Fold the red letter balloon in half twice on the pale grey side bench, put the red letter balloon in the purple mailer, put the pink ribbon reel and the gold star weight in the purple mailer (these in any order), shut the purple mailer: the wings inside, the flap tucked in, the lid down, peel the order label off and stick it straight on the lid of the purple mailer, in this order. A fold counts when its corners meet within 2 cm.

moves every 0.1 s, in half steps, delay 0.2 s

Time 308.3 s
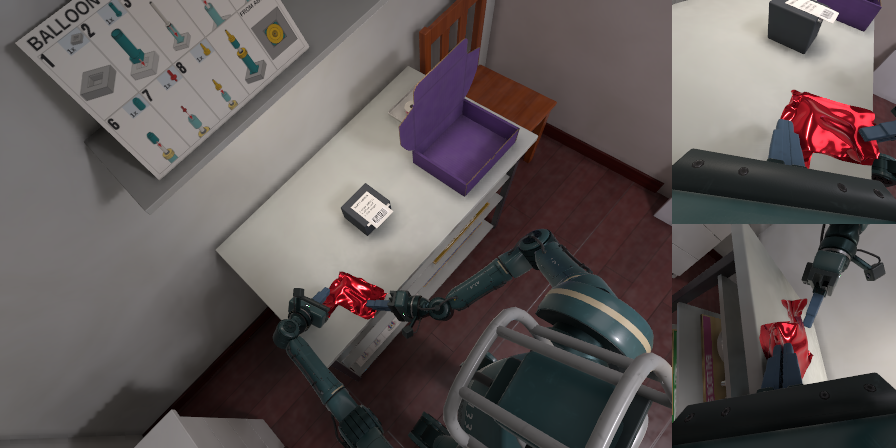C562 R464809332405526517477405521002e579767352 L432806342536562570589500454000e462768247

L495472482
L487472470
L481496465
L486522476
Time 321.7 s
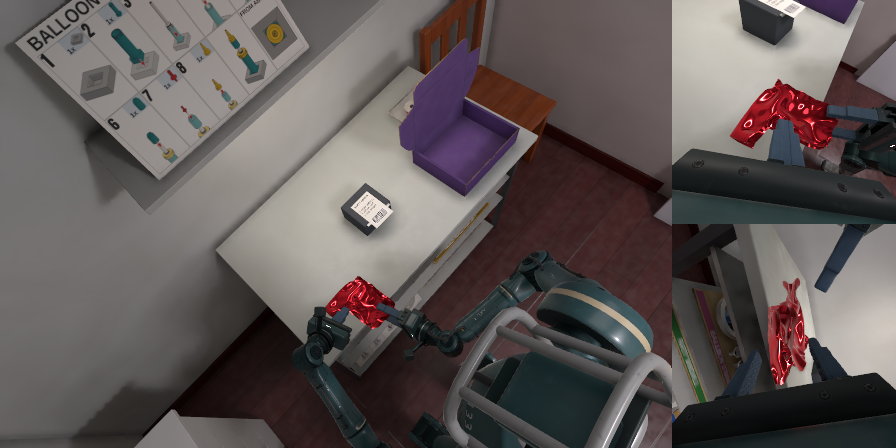C562 R473809328417527549479404519066e579776341 L449795325532567567590500457000e472782229

R502500499500500500489
R500500500
hold
hold
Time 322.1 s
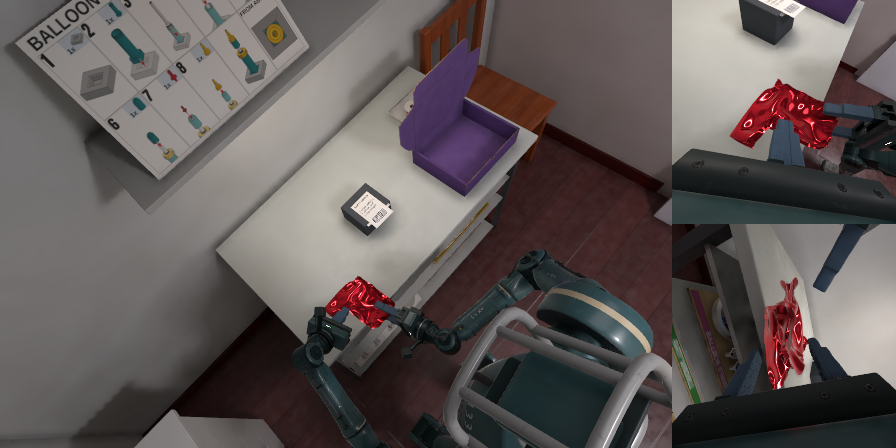C562 R473809328417527549480404519057e578775342 L449795325532567567590500457000e472782229

R500500500500500500489
hold
hold
hold
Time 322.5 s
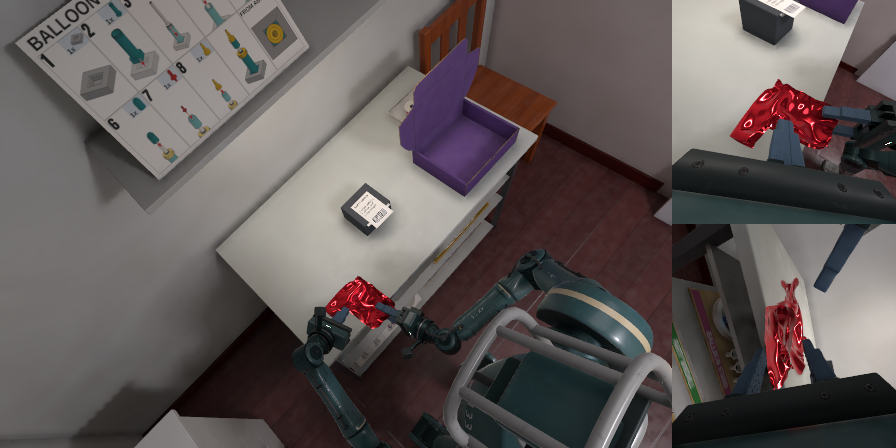C562 R473809328417527549480404519044e578775342 L449795325532567567590500457000e472782229

R500500500500500500489
hold
hold
hold
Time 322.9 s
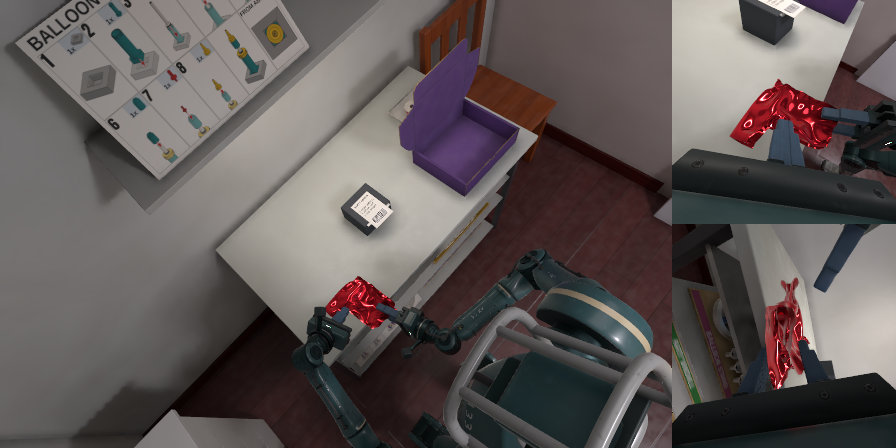C562 R473809328417527549480404519033e578775342 L449795325532567567590500457000e472782229

R498500501500500500489
hold
hold
hold
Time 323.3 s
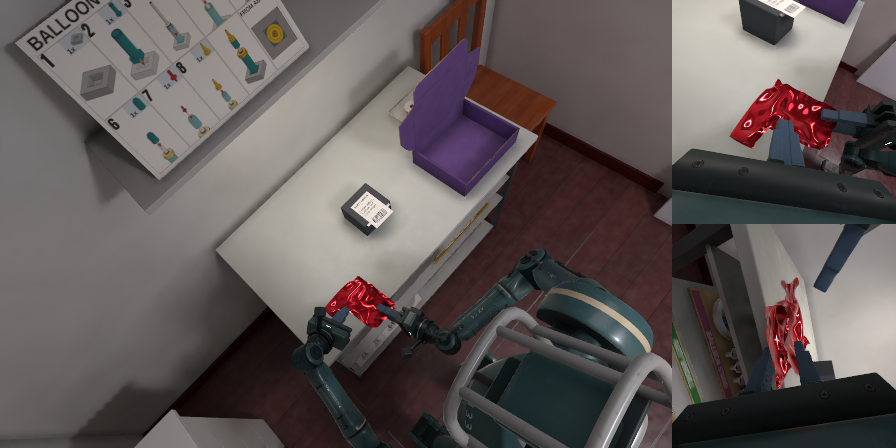C562 R473810328417527549480404519022e578775342 L449795325532567567590500457000e472782229

R500500500500500500490
hold
R500500500500500500497
hold
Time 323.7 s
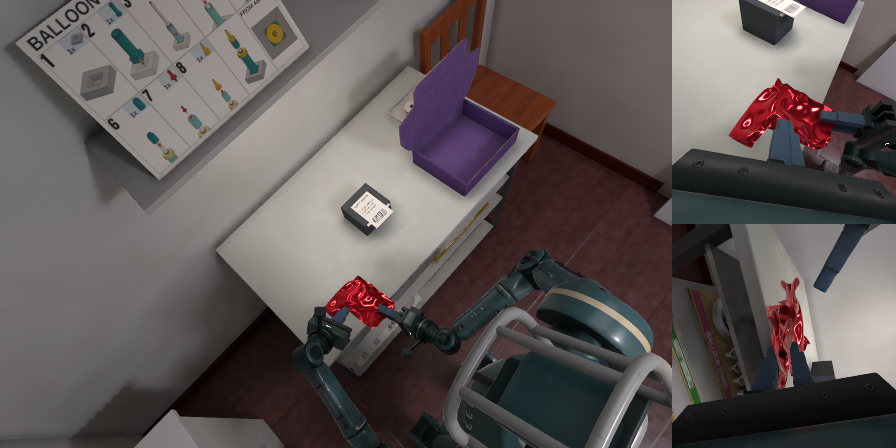C562 R472809328417527549480404519012e578775342 L449795325532567567590500457000e472782229

R500500500500500500495
R500500500500500500495
hold
hold
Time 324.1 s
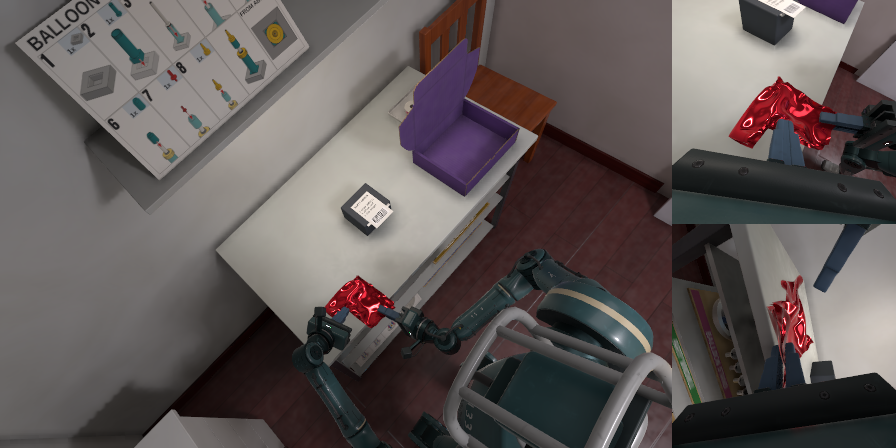C562 R472809328417527549480404519002e578775342 L449795325532567567590500457000e472782229

hold
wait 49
R499488503493502493500 L491494480504506509500
R498478504485502486500 L480488453507514522510
R495470503484500484500 L467480426511522534508
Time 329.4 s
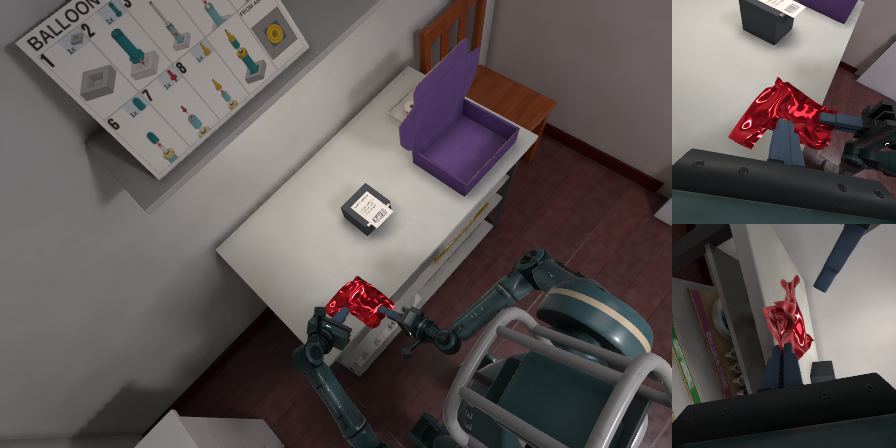C562 R473809328417528549479404519002e578775342 L449795325532567567590501457000e472782228

R495470503484500484500 L460478409515528543506
R493468504484500484500 L457476401515532550500
R492464506484500484500 L456476399513534551505
R493462507487500485500 L457478404510534551500
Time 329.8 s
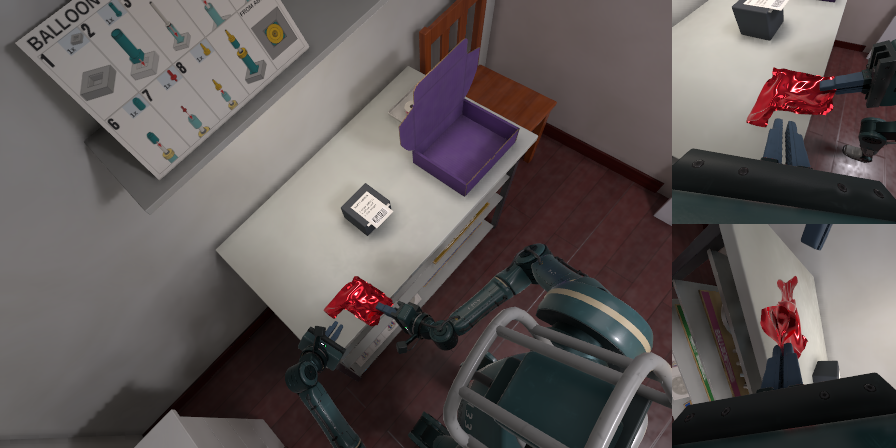C562 R472803329422543546468410530002e576772346 L441791308525569568577528443010e468782211

R491460508488500486500 L455482402510536554504
R491458508487500487500 L458484405508536555500
R491456508487500487500e474472522 L460484409504536555504
R491458508489500488500e472470523 L462486415501536555500
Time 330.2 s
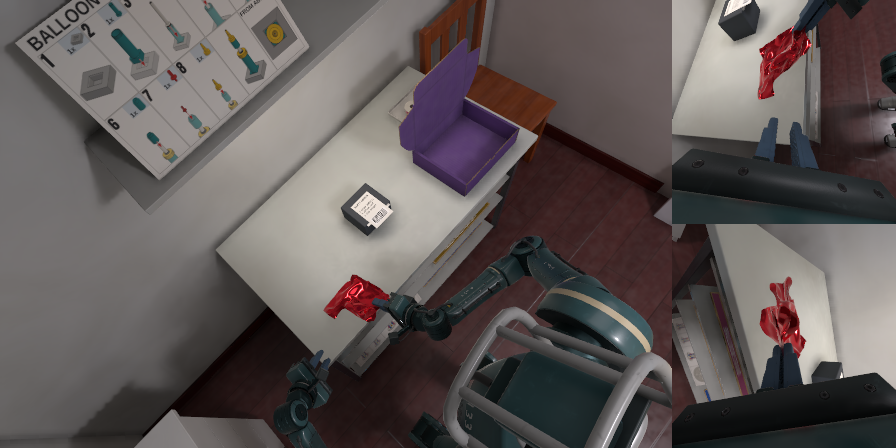C562 R470795331427555541459417539002e572767350 L432786287514572568544557431019e465777191

R490456510489500488500e472472519 L464488418500538553504
R490454510489500488500 L466492421497538553500
R488450511489500491500 L470492426494538552504
R489450512490500492500 L470492431493538553500
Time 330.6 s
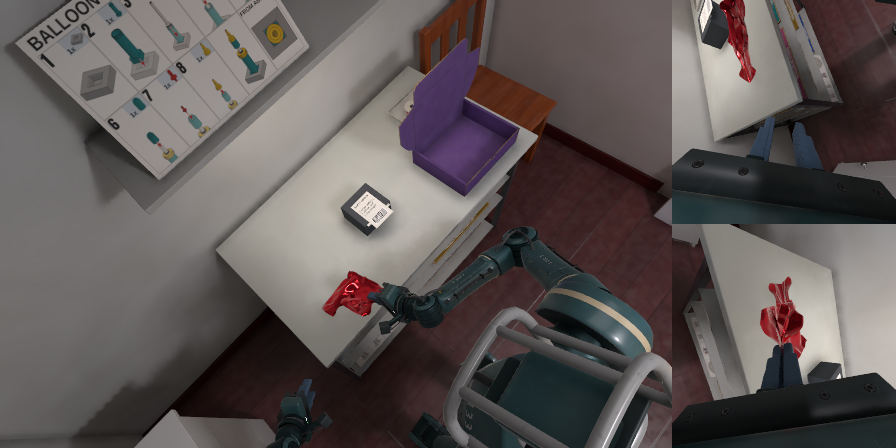C562 R468786332433565535452425545002e566761354 L424783269503575566499566425027e465769175

R489450512493502493500 L470494434490540553504
R490450514494502492500 L474494440487540552500
R490450517493502493500 L476496444484540552500
R489452522493506493500 L478496450483540550500
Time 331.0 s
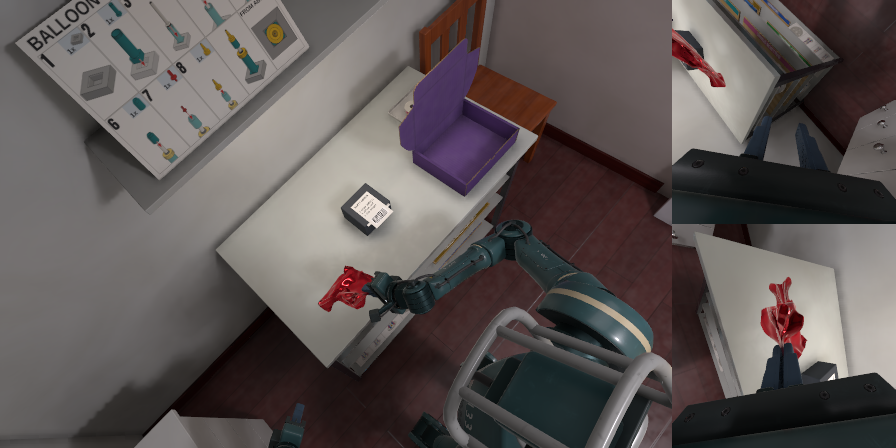C562 R466775335437571531448431550002e560756357 L418782254492578562454552428035e468762163

R489454527494508494500 L480496453482540548505
R489456529495508496500 L481498457479540548500
R490458531495510496500 L484498462476540547500
R490460536495512496500 L485498467475540546500
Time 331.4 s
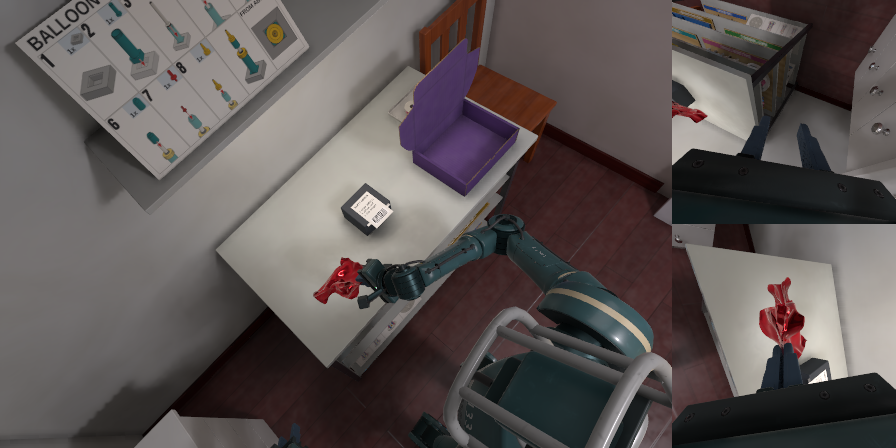C562 R463765340442575530446436555002e555750358 L414781243481581556420520443040e472757156

R490460538496512498500 L486500473474542544500
R492464534498512497500 L487500477473542542500
R493470529498510497500 L489500481471540539500
R492474524499510498500 L492500484476532533500
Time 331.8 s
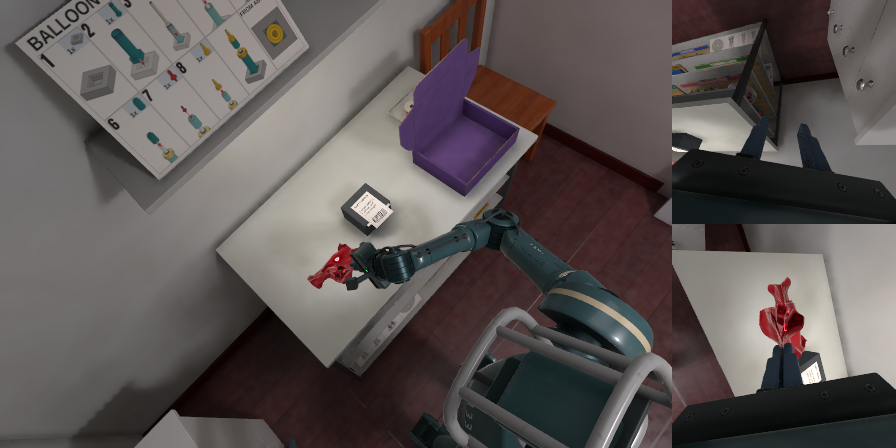C562 R461757347446578532450439562002e551745360 L411780237470582548406483470040e473752152

R495478521499508498500 L495500489482524524500
R498488511 L497500495492514513500
L499500498498504504500
R501500502
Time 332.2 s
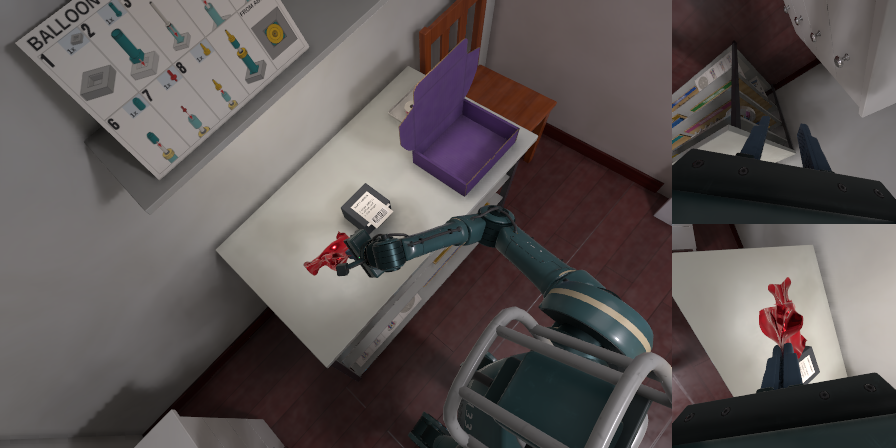C562 R460751352450579535453441566002e548742360 L409780234462582542408460495040e474749150

hold
hold
hold
hold
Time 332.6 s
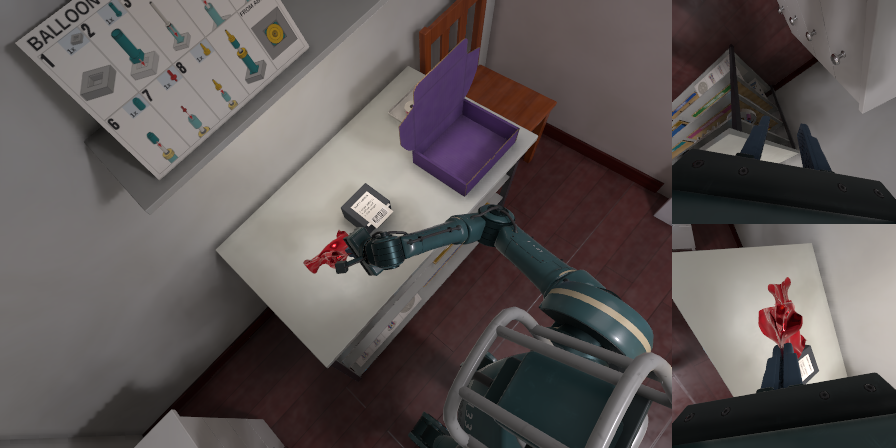C562 R460751352450579535453441565002e548742360 L409780233462582543409460496040e474749150

B500499500
B500497500
B500495501
R500500500 B500493501
B500491502
B500489502
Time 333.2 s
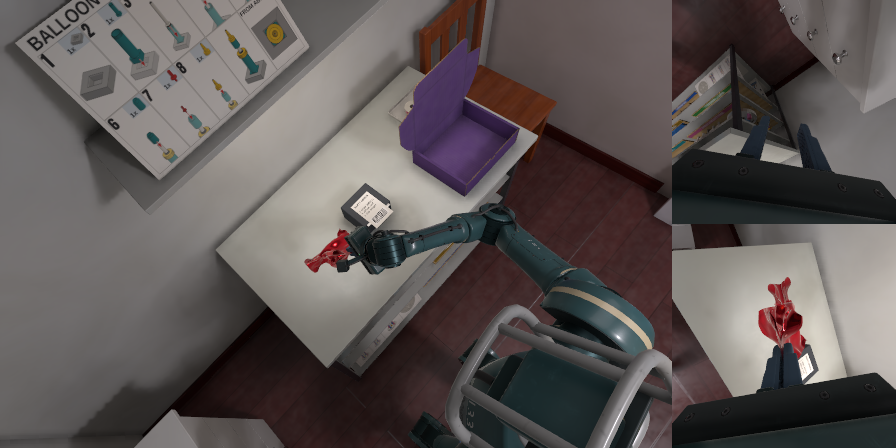C562 R461751354450579535452441565002e549742361 L411780234462582542409460495040e475749151

B500487502
B499485502
B499483502
B499481503
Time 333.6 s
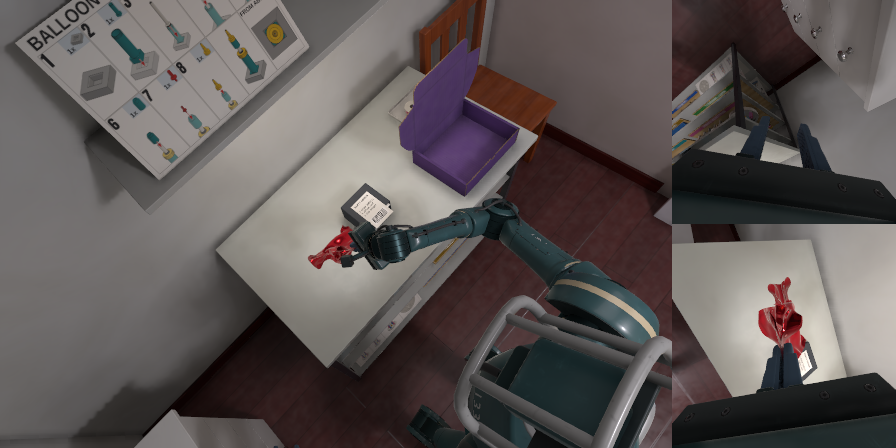C562 R464751357450579534452441565002e552742365 L414780238461582542409460495040e480749155

B500480503
B500478503
B499476504
B499474504
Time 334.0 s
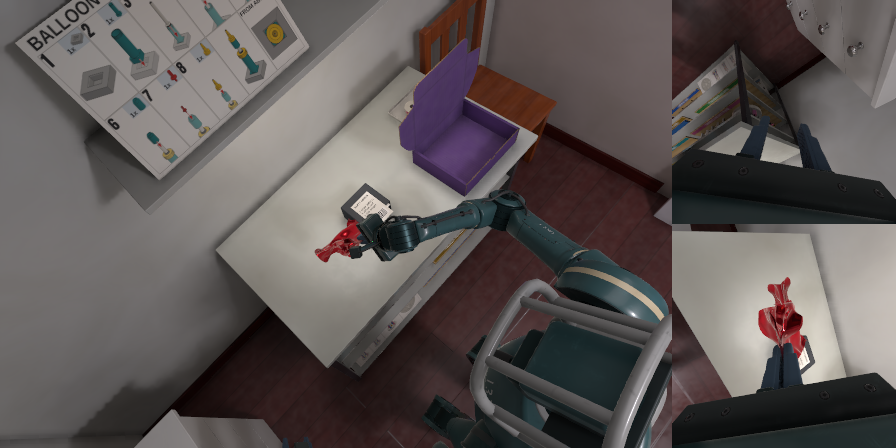C562 R469751362449579534451441565002e557742371 L420780242461582542409460494040e486749160

B499473504
B499471504
B499470505
B499468505
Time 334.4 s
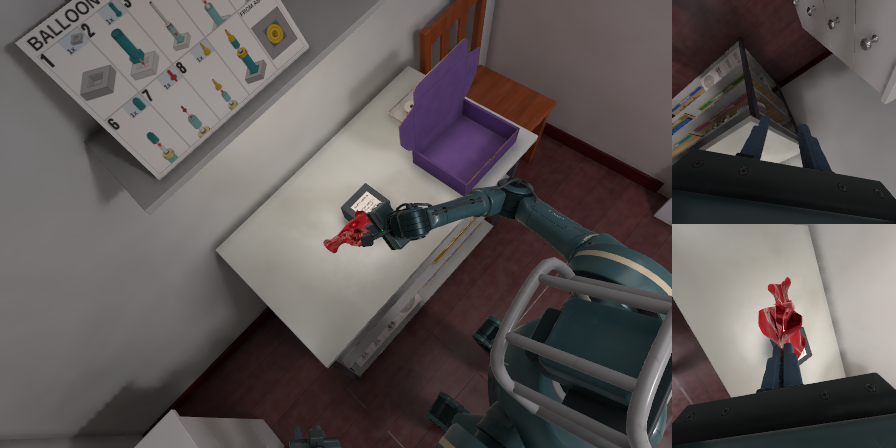C562 R475751369449579533451441564002e564742379 L429780249461582541409460493040e495749167

B499467505
B499466505
B499465506
B499464506
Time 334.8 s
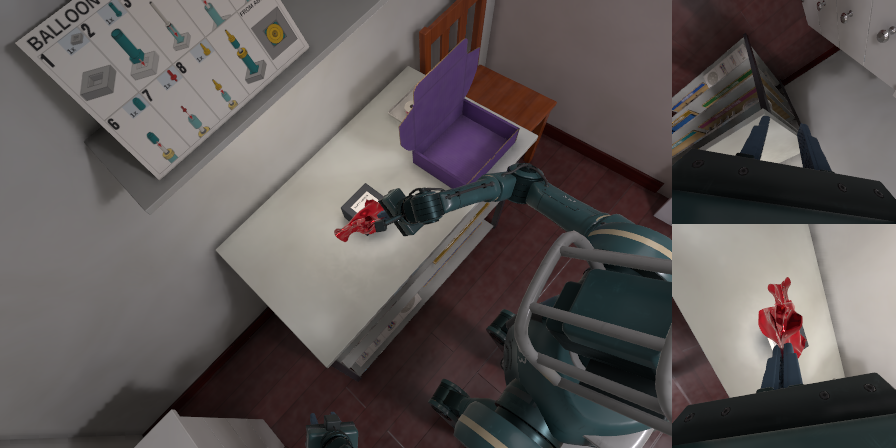C562 R483751378448579533450441563002e572742389 L438780257460582541409460492040e506749177

B499462506
B499461506
B499461506
B499461506
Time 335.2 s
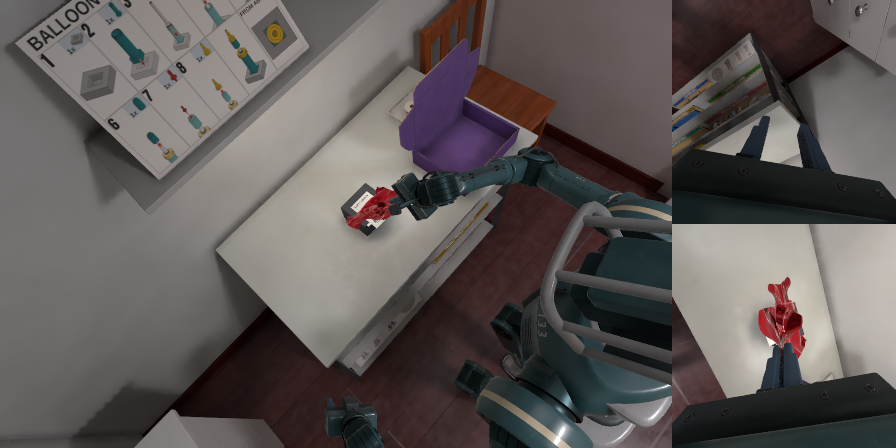C562 R492751388448579532449441562002e580742401 L449780267459582540409460490040e519749187

B498460506
B498459506
B499459506
B499458506
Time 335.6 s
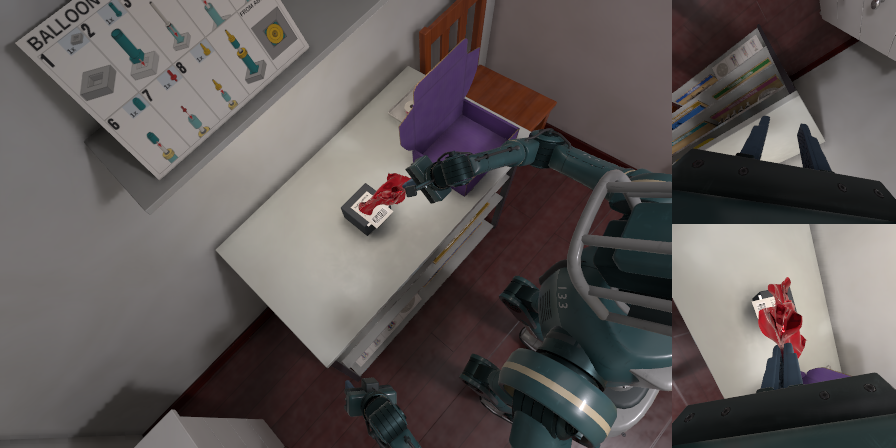C562 R502751399447579531448441561002e589742414 L461780277458582539409460488040e532749199

B499458507
B499459507
B499459506
B499458506
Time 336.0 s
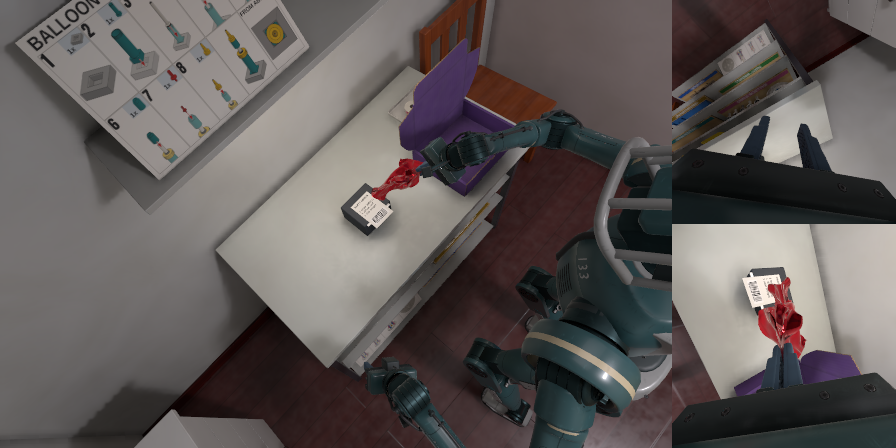C562 R511751411446579530446441560002e598742427 L473780288458582539410460487040e545749211

B499459506
B498459507
B498460506
L500500500 B499460506
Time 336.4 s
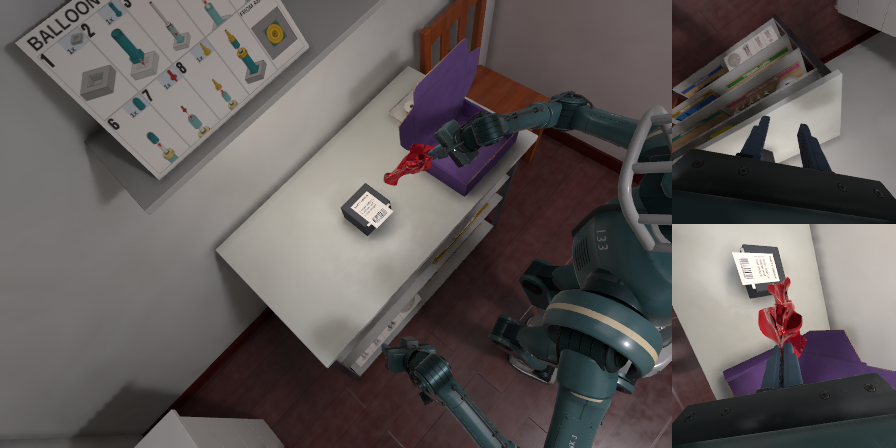C562 R520751423446579529445441559002e607742441 L484780299457582538410460485040e558749224

B499460506
B499461506
B499462506
B499462506
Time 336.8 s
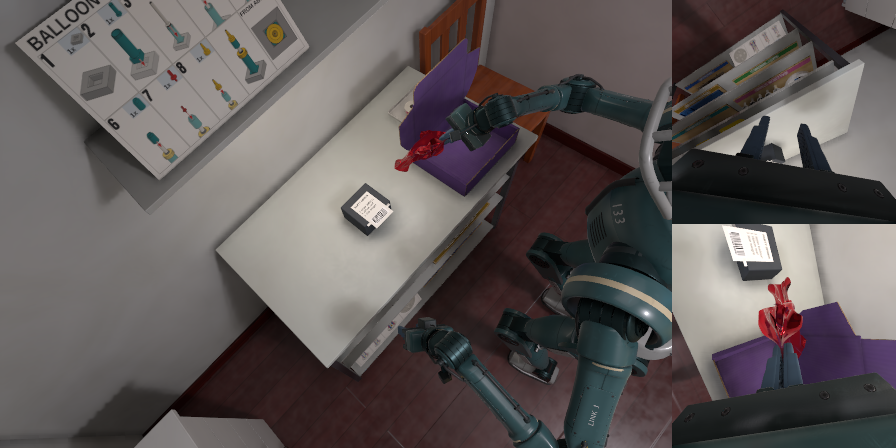C562 R529751434446579528444441558002e616742454 L495780310456582537410460483040e570749236

B499464506
B499465505
B499466505
B499467505
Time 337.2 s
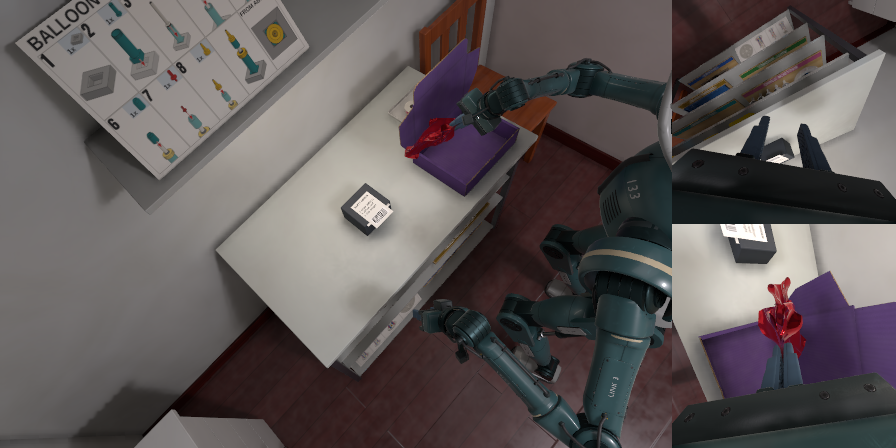C562 R536751445445579527443441557002e623742466 L505780320456582536410460482040e581749247

B499468505
B499470505
B499471504
B499473504
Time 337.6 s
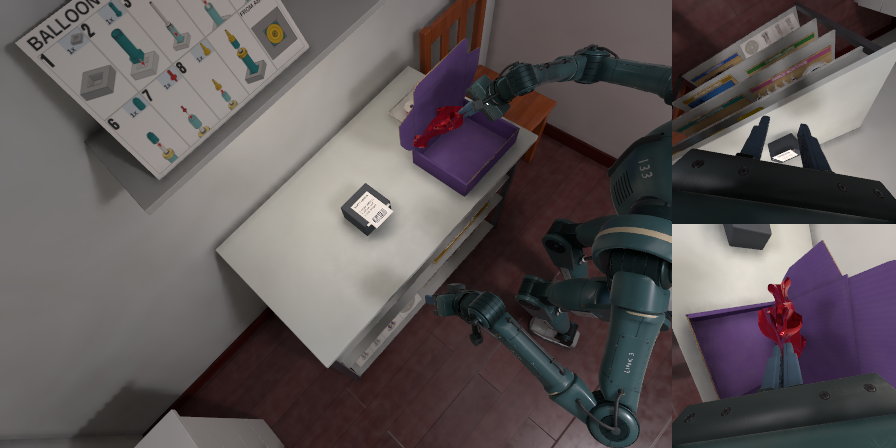C562 R543751455445579526442441557002e629742477 L513780329455582536411460480040e591749257

B499475504
B499476504
B499478503
B499479503
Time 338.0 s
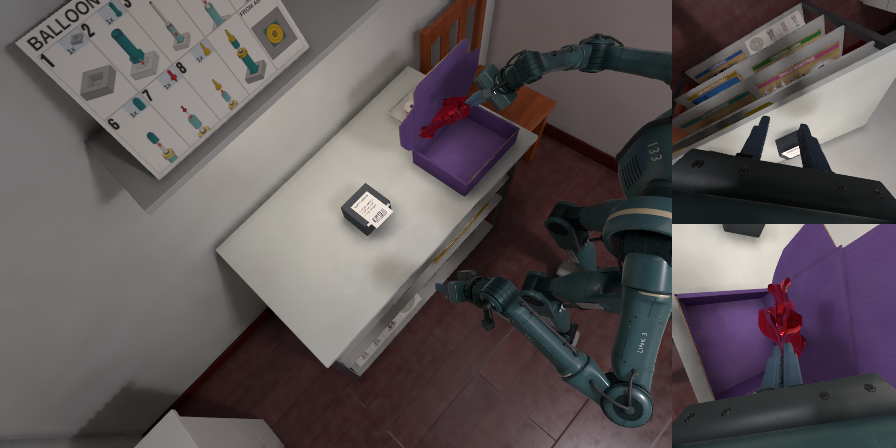C562 R548751462444579525442441556002e634742485 L520780336455582535411460479040e598749266

B500482503
B500484503
B500485502
B499487502
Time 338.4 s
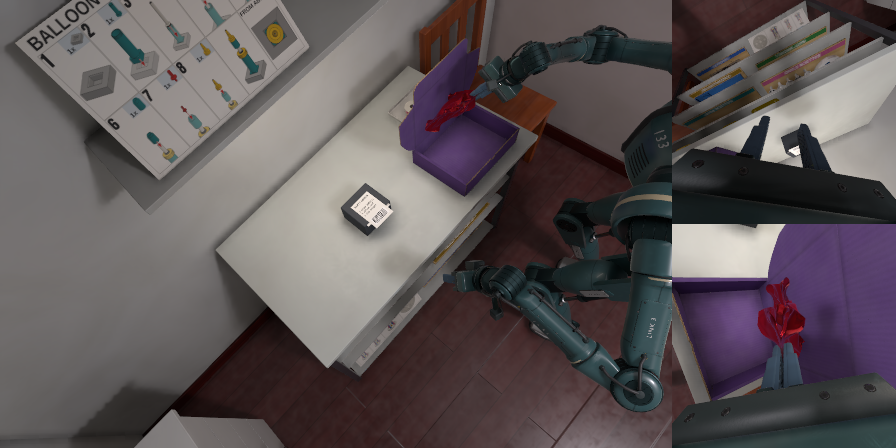C562 R552751468444579525441441555002e638742492 L525780342454582535411460479040e604749272

B499489502
B499491501
B500493501
B500495501
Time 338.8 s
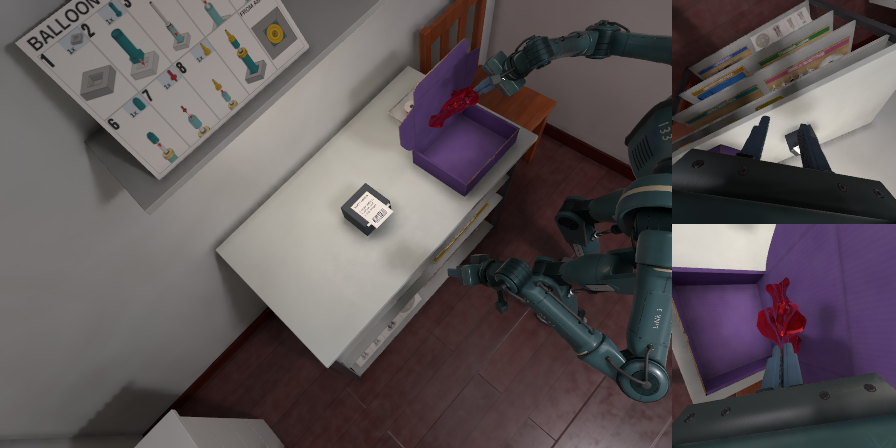C562 R555751471444579525441441555002e640742496 L528780345454582534411460478040e607749275

hold
hold
hold
hold
